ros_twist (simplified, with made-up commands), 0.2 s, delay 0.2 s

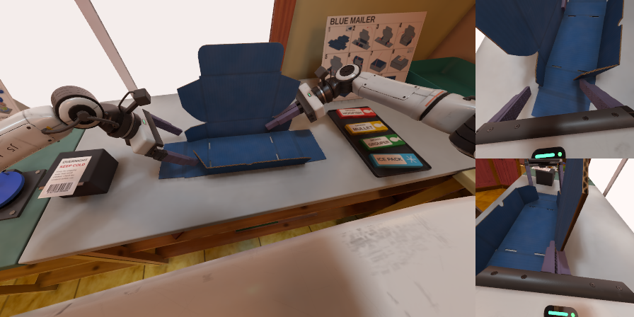R 533 -227 42, 7 82 -57, 100 -9 0, 2. L 504 69 40, 24 -52 -82, -95 -30 -8, 128. Base. Head -14 54. Camera 141 -17 428, 57 -14 -81, -23 -97 0

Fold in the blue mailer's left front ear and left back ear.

right_twist: {linear: {x: 0.000, y: 0.000, z: 0.000}, angular: {x: 0.00, y: 0.00, z: 0.00}}
right_gripper: {position: 0.000}
left_twist: {linear: {x: -0.033, y: -0.067, z: 0.001}, angular: {x: 0.00, y: 0.00, z: -0.64}}
left_gripper: {position: 0.128}
cmd_vel: {linear: {x: 0.000, y: 0.000}, angular: {z: 0.00}}
head: {pan: 0.00, tilt: 0.00}
